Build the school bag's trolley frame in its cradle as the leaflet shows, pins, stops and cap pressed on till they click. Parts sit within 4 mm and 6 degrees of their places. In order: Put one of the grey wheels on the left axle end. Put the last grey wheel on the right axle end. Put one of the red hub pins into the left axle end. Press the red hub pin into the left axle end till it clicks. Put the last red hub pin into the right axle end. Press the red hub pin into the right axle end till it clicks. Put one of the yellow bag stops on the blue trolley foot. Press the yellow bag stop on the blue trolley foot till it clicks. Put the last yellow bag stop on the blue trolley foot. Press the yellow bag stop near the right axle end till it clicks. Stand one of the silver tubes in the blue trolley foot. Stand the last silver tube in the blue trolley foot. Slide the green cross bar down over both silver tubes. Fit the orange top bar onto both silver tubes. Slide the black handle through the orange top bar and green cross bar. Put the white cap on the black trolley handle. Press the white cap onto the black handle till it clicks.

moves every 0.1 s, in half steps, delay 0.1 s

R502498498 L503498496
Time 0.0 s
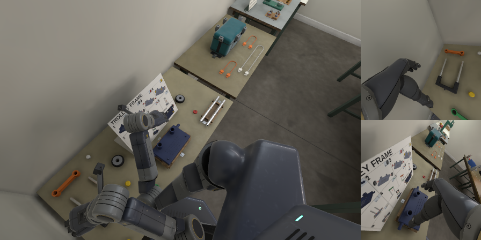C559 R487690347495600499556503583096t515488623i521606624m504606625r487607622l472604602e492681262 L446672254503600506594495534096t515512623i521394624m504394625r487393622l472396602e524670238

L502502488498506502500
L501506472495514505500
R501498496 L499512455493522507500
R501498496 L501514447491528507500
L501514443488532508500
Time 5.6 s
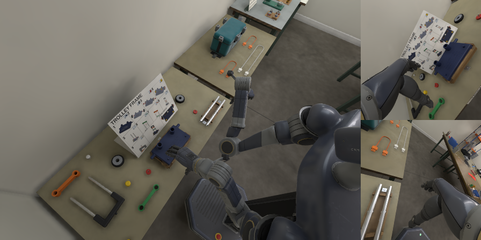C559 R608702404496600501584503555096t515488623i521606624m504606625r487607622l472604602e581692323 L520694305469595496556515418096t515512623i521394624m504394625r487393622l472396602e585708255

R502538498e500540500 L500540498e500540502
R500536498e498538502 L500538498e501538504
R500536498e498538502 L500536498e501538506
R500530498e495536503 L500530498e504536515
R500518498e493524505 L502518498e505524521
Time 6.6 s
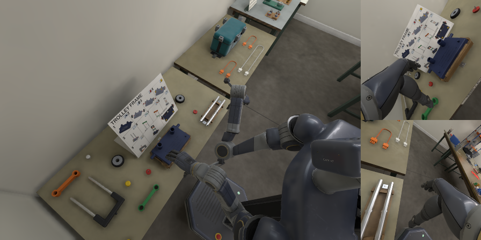C559 R608715404495600501584503555096t515488623i521606624m504606625r487607622l472604602e580706324 L520707305469595496556515418096t515512623i521394624m504394625r487393622l472396602e586722258

hold
R500500498 Li501500500r500508501l500501501
Li502500500m501500500r500538496l502520507
Lm502500500r502563471l505552499
Li502500500r502555450l507563472
Lr502529451l505543452
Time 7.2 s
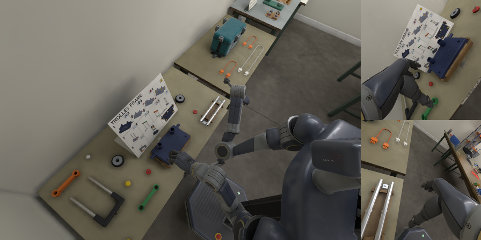C559 R608715404495600501584503555096t515488623i521606624m504606625r487607622l472604602e580706324 L520707305469595496556515418096t515512623i523395624m505394625r488446607l475432608e586722258

Lr501506472
Ll500500481
Lr501499497
L484504497500506502500t500495501i500507501m500505500r500499498l501500498
L454512498497514506500
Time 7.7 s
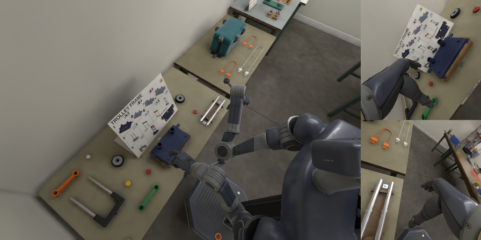C559 R608715404495600501584503555096t515488623i521606624m504606625r487607622l472604602e580706324 L519707305469595496555515418096t515512623i524395624m506394625r490460567l478461561e586722258

L427520500496522510500m500505500
L413524500496528512500t500497501m500501500
L407524499496530512500t500491502i500503501m500503501r500500499l500500499
L405524498496528513500t500498500i499500500m500503500
L405524498496528513500t500494501i500503500e450482544
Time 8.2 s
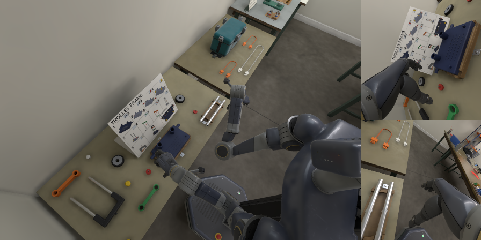C559 R608715404495600501584503555096t515488623i521606624m504606625r487607622l472604602e580706324 L497713305460592500533515407087t515503625i524403626m506400626r490460566l479461560e578721264

L405526498494530513500t500489501i500506501m500506500r500500497l500500498e442478545
L404526502494530513500t500502500i500499500m501500500r500500501l501500500e433478535
L406530504496530513500t500505499r500500501l500500501e431476527
L410532507496532513500m500497500e430474521
L413536514493532515500e427472514
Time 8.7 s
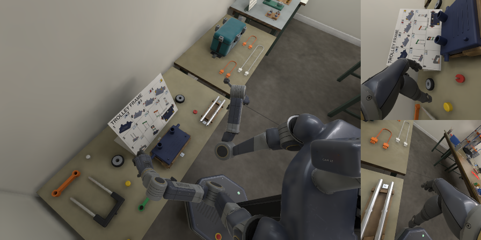C559 R608715404495600501584503555096t515488623i521606624m504606625r487607622l472604602e580706324 L470721306451587508504512401085t515503625i523403626m507402626r490460566l479461560e561715274

L414540518493532515500
L417544523496532513500
L422548529496532513500
L427554536493532515500
L439552538494528513500
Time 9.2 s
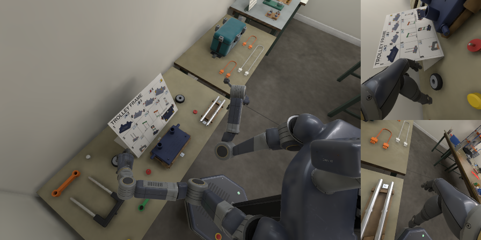C559 R608715404495600501584503555096t515488623i521606624m504606625r487607622l472604602e580706324 L446733313445581520473505404087t515504625i523402626m506402626r490460566l478461560e540706275

L456544535494524511500
L476530524497516508500
L494514511
hold
hold
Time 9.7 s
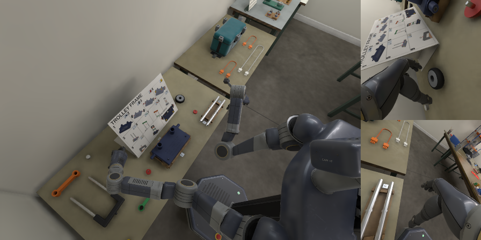C559 R608715404496600501584503555096t515488623i521606624m504606625r487607622l472604602e580706324 L436741320443578526459500409087t515504625i523402626m506402626r490460566l478461560e527699272

hold
hold
hold
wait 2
L504512501
L504526499
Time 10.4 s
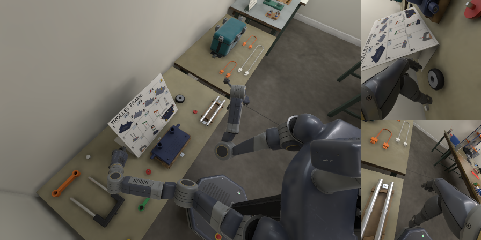C559 R608715404496600501584503555096t515488623i521606624m504606625r487607622l472604602e580706324 L437742320443578526459500409087t515504625i523402626m506402626r490460566l478461560e527699273

L502532498
L502532498
L504532499
L504530499
L504516499
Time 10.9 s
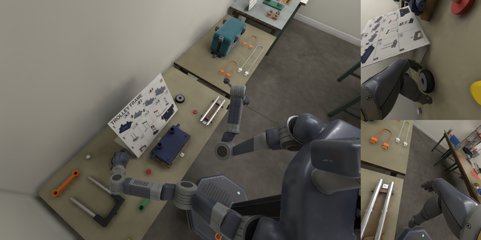C559 R608715404496600501584503555096t515488623i521606624m504606625r487607622l472604602e580706324 L437751320443578526459500409087t515504625i523402626m506402626r490460566l478461560e527700271

L504504499
L502500498
Lt500497500i501503500m500503500
Lt500489500i501511500m500511500
Lm500511500
Lt500490500i501511500m500511500
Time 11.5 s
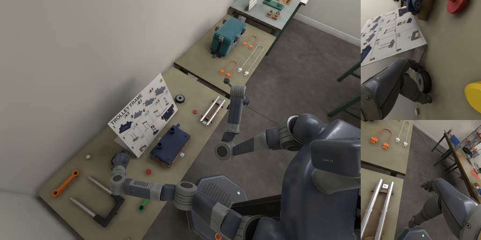C559 R608715404495600501584503555096t515488623i521606624m504606625r487607622l472604602e580706324 L438752320443578526459500409081t515501625i523404626m506405626r490460566l478461560e527700270

Lt500490500i501511500m500511500
Lt500501500i501501500m500500499
Lt500492500i500501500m500503499r500500499l501500499
Lt500482499i500505500m500507498r500500497l501500497
Lt501476498i500509500m500511498
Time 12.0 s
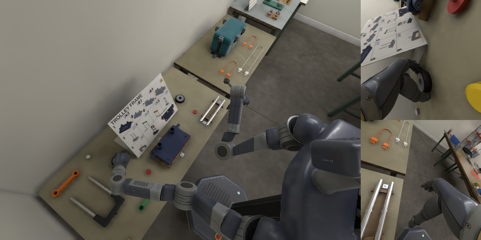C559 R608715404496600501584503555096t515488623i521606624m504606625r487607622l472604602e580706324 L438752320443578526459501409066t515494625i523413625m506413625r490460566l478461560e527700270

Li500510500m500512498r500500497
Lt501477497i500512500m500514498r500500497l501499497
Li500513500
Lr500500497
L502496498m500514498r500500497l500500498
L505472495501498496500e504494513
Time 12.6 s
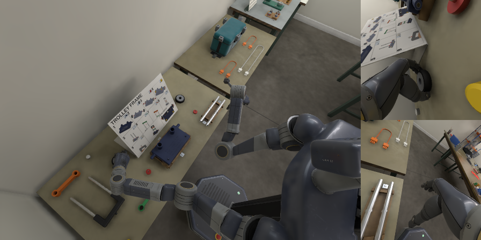C559 R608715404495600501584503555096t515488623i521606624m504606625r487607622l472604602e580706324 L438752320443578526459501409063t515491625i523413626m506414625r490460560l479460555e527700270

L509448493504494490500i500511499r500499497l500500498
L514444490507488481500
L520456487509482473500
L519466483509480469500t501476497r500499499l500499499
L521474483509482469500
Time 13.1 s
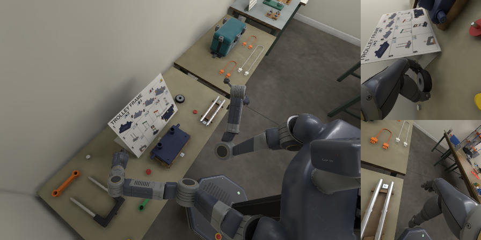C559 R608715404496600501584503555096t515488623i521606624m504606625r487607622l472604602e580706324 L441741317454585525470512405063t515492625i524414625m506414625r490459557l479460552e529700274

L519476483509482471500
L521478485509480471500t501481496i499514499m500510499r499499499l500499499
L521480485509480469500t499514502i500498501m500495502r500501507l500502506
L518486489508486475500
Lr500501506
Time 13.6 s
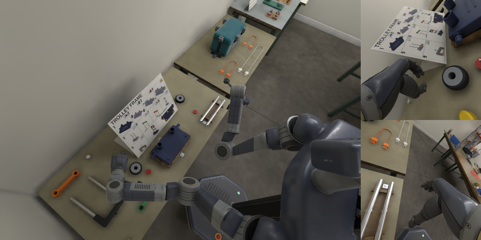C559 R608715404496600501584503555096t515488623i521606624m504606625r487607622l472604602e580706324 L447736313475593527493526404031t516472623i523427625m506427624r490459560l478460554e530700275

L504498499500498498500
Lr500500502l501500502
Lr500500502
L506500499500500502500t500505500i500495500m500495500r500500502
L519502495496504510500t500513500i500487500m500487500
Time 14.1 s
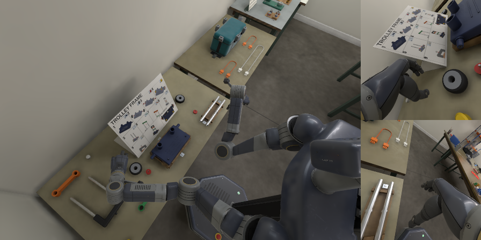C559 R608715404496600501584503555096t515488623i521606624m504606625r487607622l472604602e580706324 L448736313477593527495526404048t515485624i523422626m506422625r490460565l479461559e530700275

L532504493493506517500t500519500i500481500m500481500r500500501
L542508493490506523500
L548512490487508526500
L551512488487510528500
L550512490487510528500
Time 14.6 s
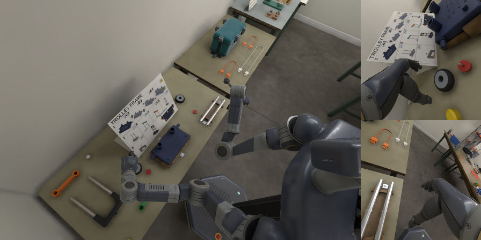C559 R608715404496600501584503555096t515488623i521606624m504606625r487607622l472604602e580706324 L458738311460589521485516402087t515504624i523402626m506402625r490460566l479461559e543708275

L550512490487508526500
L546510490488508524500
L538508492491506519500
L525506494496506513500e532514481
L513502496497504508500
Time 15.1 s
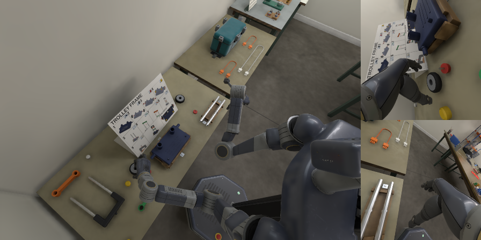C559 R608715404496600501584503555096t515488623i521606624m504606625r487607622l472604602e580706324 L469740308443580515476502403088t515505624i523402626m506402625r490460566l479461559e559719266

hold
hold
L494514501
L488530502
L485534504
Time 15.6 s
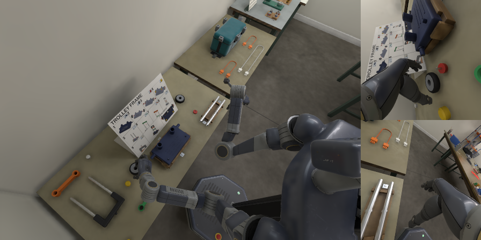C559 R608715404495600501584503555096t515488623i521606624m504606625r487607622l472604602e580706324 L468743309441579515475500403088t515505624i523402626m506402625r490460566l479461559e561720265

L483532503
L485532504
L487530504
L491518503
hold
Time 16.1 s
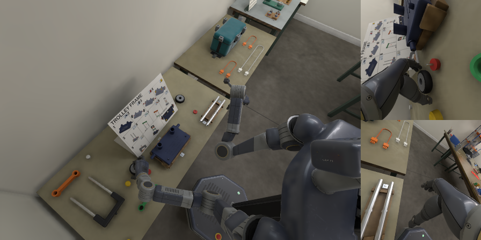C559 R608715404496600501584503555096t515488623i521606624m504606625r487607622l472604602e580706324 L464752310441580515475500403088t515505624i523402626m506402625r490460566l479461559e559719265

hold
Lt500495500i500503500m500504500
Lt500487500i500511500m500512500
Lm500512500
Lt500488500i501510500m500512500
Lt500495500i501510500m500505500
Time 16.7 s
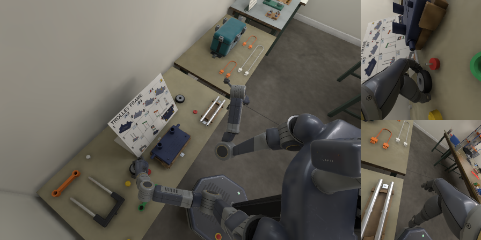C559 R608715404496600501584503555096t515488623i521606624m504606625r487607622l472604602e580706324 L464752310441579515475500403069t515495624i523410626m506412625r490460566l479461559e559719265

Lt500495500i500501500m500502500
Lt500485500i500503500m500505499r500500498l500499498
Lt501476498i499507500m500510498r500500497l500500497
Lt501475498i500509500m500511498l501500497
Lt501476497i499511500m500513498r500500497l501500497
Lr500500497
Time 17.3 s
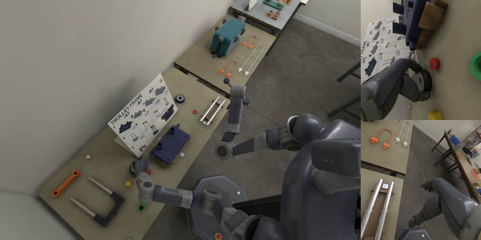C559 R608715404496600501584503555096t515488623i521606624m504606625r487607622l472604602e580706324 L464752310441579515475500403063t515491625i523412626m506413625r490460563l479461557e559719265

Li499512500l500500498
Lr500500497l500500498
L502496498500500498500
L502472498503496494500r500499497l500499498
L500446500506492489500
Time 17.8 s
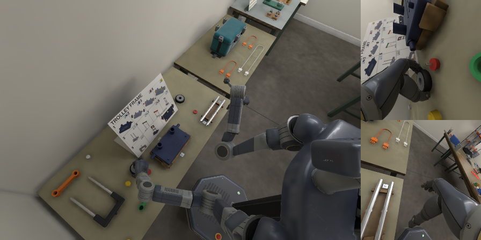C559 R608715404496600501584503555096t515488623i521606624m504606625r487607622l472604602e580706324 L464751310442580515475501403063t515491625i523413626m506413625r491460559l479461553e558719265

L502448500510488479500e481482531
L504462501511484471500r499499499l500499499
L504474503513484470500
L504480501513482470500
L506484501513482470500r500499499l500499499
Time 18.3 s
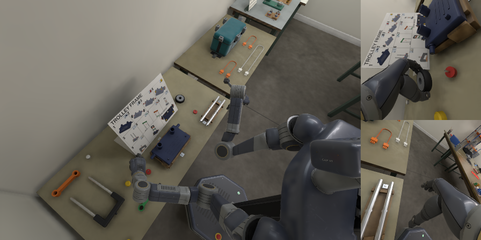C559 R608715404496600501584503555096t515488623i521606624m504606625r487607622l472604602e580706324 L465741310460590517490515402063t515491625i523413626m506413625r490458557l478459552e554715272

L508486499513482470500
L508490499513482470500
L510492502513482470500
L510494502513482470500
L512494504513482470500
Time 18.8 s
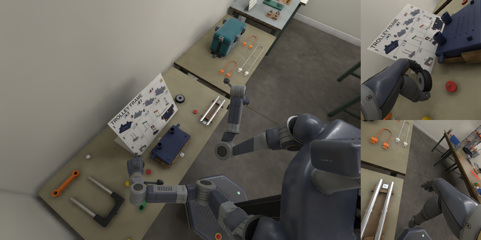C559 R608715404496600501584503555096t515488623i521606624m504606625r487607622l472604602e580706324 L468739311484596524514526404063t515491625i523413626m506413625r490458556l478458551e551712275

L514496502511482469500e493486515
L514498502511484469500
L514498502513484470500
L514500500513482470500
L514502500513482470500
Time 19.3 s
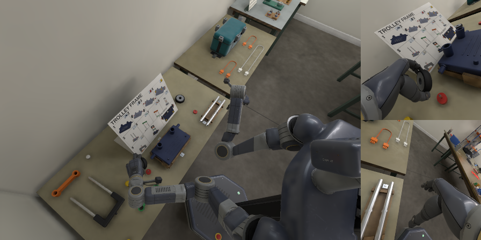C559 R608715404495600501584503555096t515488623i521606624m504606625r487607622l472604602e580706324 L472738312507593535538530412063t515491625i523413626m506413625r490458556l478458551e550709278

L512504502513482470500
L512504502513482470500
L512506502513482470500
L510508500513482470500
L508510499513482470500
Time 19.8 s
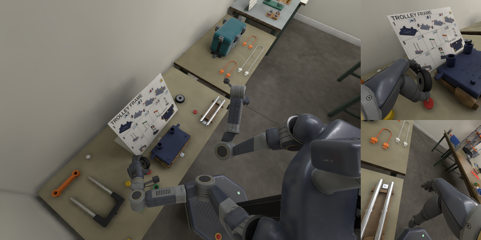C559 R608715404496600501584503555096t515488623i521606624m504606625r487607622l472604602e580706324 L476740314526583549560526425063t515491625i523413626m506413625r490458556l478458551e551708280

L508512499513482470500e496492510
L506516499511484469500
L506516499511484469500
L506514499513482472500
L512512510510486477500
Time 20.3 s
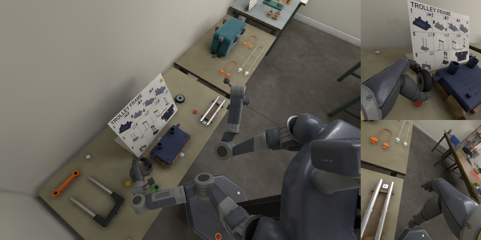C559 R608715404496600501584503555096t515488623i521606624m504606625r487607622l472604602e580706324 L478743314539566564578513439063t515491625i523413626m506413625r490458556l478458551e551707281

L517508517506492487500
L512502512503496494500
L506500503
hold
hold
hold
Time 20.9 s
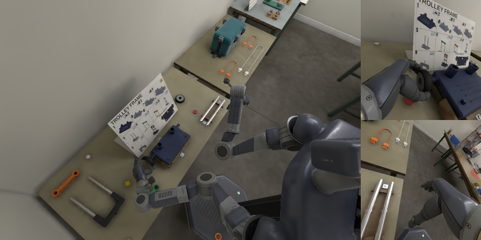C559 R608715404496600501584503555096t515488623i521606624m504606625r487607622l472604602e580706324 L480745317541560569582509444063t515491625i523413626m506413625r490458556l478458551e554708282

hold
hold
L500496498
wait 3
L504500503502500498500
L507500505
L509500510502502498500
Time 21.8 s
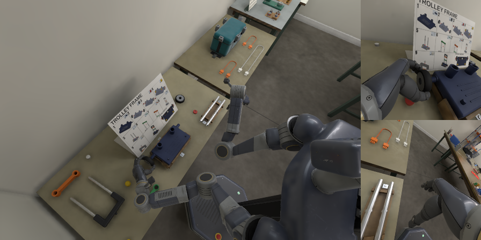C559 R608715404496600501584503555096t515488623i521606624m504606625r487607622l472604602e580706324 L481745317541559569582509444063t515491625i523413626m506413625r490458556l478458551e554707282

L512500512
L513498516500500500500
L513498516
L513498516
L514498514
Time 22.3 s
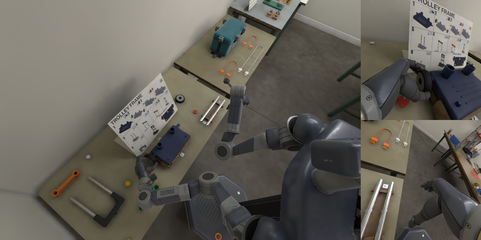C559 R608715404496600501584503555096t515488623i521606624m504606625r487607622l472604602e580706324 L483745321542559569582508443063t515491625i523413626m506413625r490458556l478458551e557708283

L511498510
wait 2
Lt501482499i499509500m500510499
Lt500494500i500503500m500504500
Lt500501500i500499500m500499500
Lt500502500i500498500m500498500
Lt500503500i500496500m500497500
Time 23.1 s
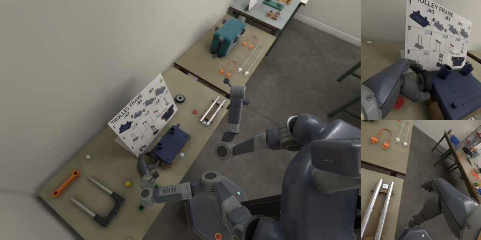C559 R608715404496600501584503555096t515488623i521606624m504606625r487607622l472604602e580706324 L485745324542559569582508444065t515493625i523412626m506413626r490458556l478458551e559708283

Lt500504500i500496500m500496500
Lt500508500i500493500m500493500r500500503l500502504
Li500497500m500495500r500501504l500501503
Li500498500r500500505l501502506
Lr500500504
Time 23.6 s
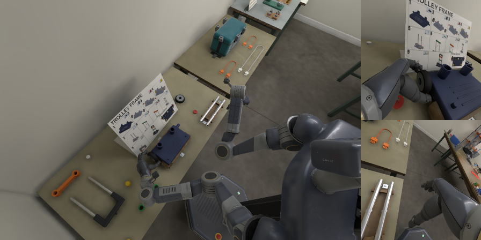C559 R608715404495600501584503555096t515488623i521606624m504606625r487607622l472604602e580706324 L485745324542559569582508443081t515501625i523405626m506405626r490458559l478460553e559708283

L499498496r500500504l500500503
L491486482r500500502l500500502
L485474471r500500502l500500502e475492502
L480470464e471490501
L483472467r500501501e472492499
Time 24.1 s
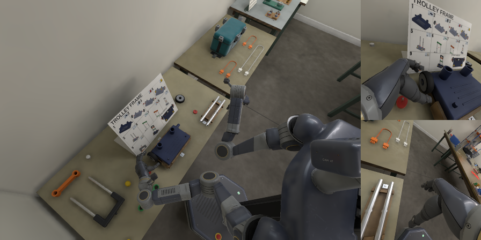C559 R608715404496600501584503555096t515488623i521606624m504606625r487607622l472604602e580706324 L483742320542559569582508444082t515502625i523405626m506405626r490458564l478460558e556707284

L491482480r500501501
L497494493
Lr500501501
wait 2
Rr500499500
Ri501500500m501500500r500480501l501492504
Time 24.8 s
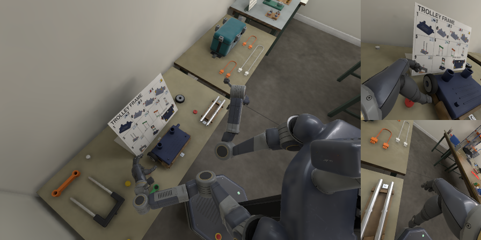C559 R608715404496600501584503555096t515488623i521606624m504606625r487607622l472604602e580706324 L480738316542559569582508443082t515502625i523405626m506405626r490460566l478460559e553706283

Ri502500500m502500500r501448487l503463506
Rr502437457l507439486
Ri502500500r502456447l507445457
Rr502484459l505472452
Rr501498486l501496471
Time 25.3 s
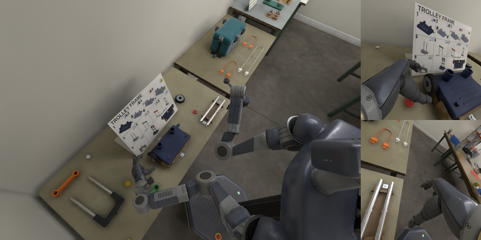C559 R608715404496600501584503555096t515488623i523605624m506606625r489540577l480539579e580706324 L480738316542559569582508443082t515502625i523405626m506405626r490460566l478460559e553706283

Rr500500498l500501491
R500500500500498500500t500504501i500493501m500496500r500501497l500500497
R494502501500492498500m500495500
R487504504498484498500t500504501m500495500l500500499
R481504507497474495500t500504501m500495500r500500499
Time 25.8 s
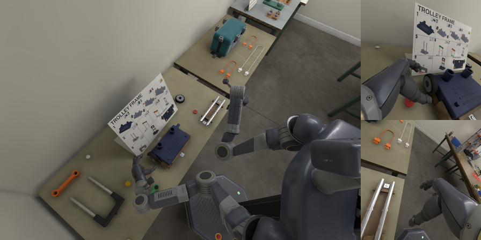C559 R606716405496600500581503558094t515491624i524599625m506602625r490541567l479539559e580706324 L480738316542559569582508443082t515502625i523405626m506405626r490460566l478460559e553706283

R474506508497468493500t500509502i500497501r500500499l500500499
R472508509497466493500t500503500i499500500l500501500
R470510509497464493500t500507501i500496500m500497500l500500499
R470510509497462493500t500498499i500501499m501500500l500500501
R470508509497462493500
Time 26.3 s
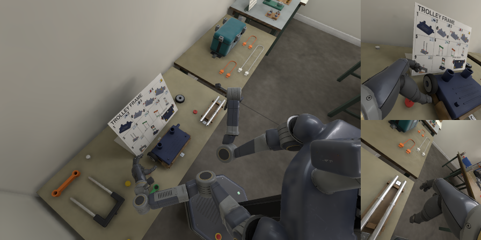C559 R599718407503600497559501581083t515499625i523596626m506597625r490541566l479539559e583709322 L480738316542559569582508443082t515502625i523405626m506405626r490460566l478460559e553706283

R472508509497464493500i500503500r500500501
R472508509497464493500
R470508509497464493500t500499500
R470508509499464494500
R472510508499464492500e507504497
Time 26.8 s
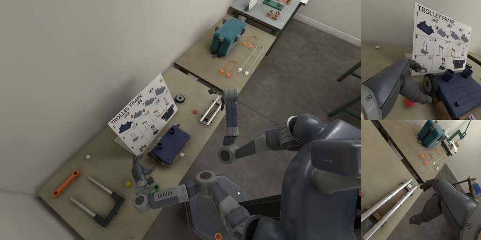C559 R591721410512599496527500596088t515495624i524598625m507598625r490541566l478539560e586711322 L480738316542559569582508443082t515502625i523405626m506405626r490460566l478460559e553706283

R472510508499464492500
R470508507499464494500
R470508509499464494500
R470510509501464492500
R470510507501462492500
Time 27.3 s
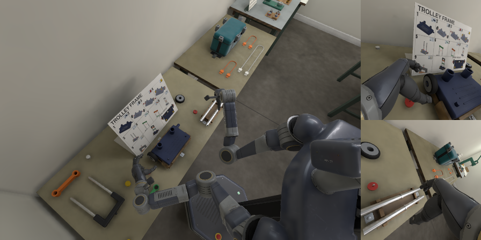C559 R583723413520598501493501600088t515495624i524598625m507598625r490541566l478539560e588713322 L480738316542559569582508443082t515502625i523405626m506405626r490460566l478460559e553706283

R472508508501462494500
R472508508503464494500
R470508507503464494500
R472508508503464494500
R472510508505464495500
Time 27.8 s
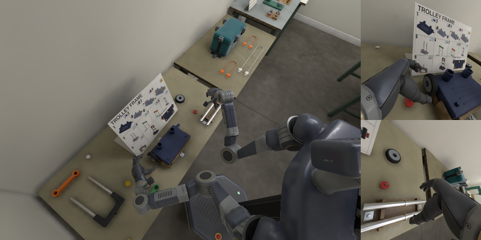C559 R574726416525596511458501591088t515495624i524598625m507598625r490541566l478539560e591715323 L480738316542559569582508443082t515502625i523405626m506405626r490460566l478460559e553706283

R470510507505464495500
R473508506505464495500
R475508506505466495500e503502505
R485504504505478497500e500500502
R496500501
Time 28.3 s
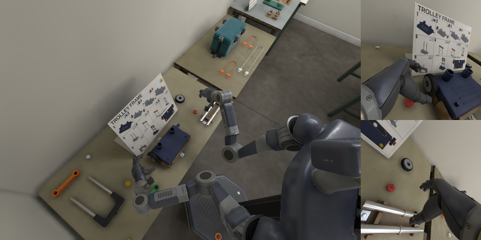C559 R567729419525594523431500572088t515495624i524598625m507598625r490541566l478539560e593716325 L480738316542559569582508443082t515502625i523405626m506405626r490460566l478460559e553706283

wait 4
R503498496
hold
hold
R502498498
hold
hold
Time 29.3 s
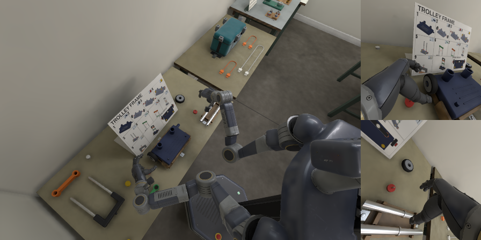C559 R567729418524594524430500572088t515495624i524598625m507598625r490541566l478539560e594716325 L480738316542559569582508443082t515502625i523405626m506405626r490460566l478460559e553706283

R489502502502484498500
R477508506505468497500
R472510508505464495500
R472510508507464495500
R472508508509464497500
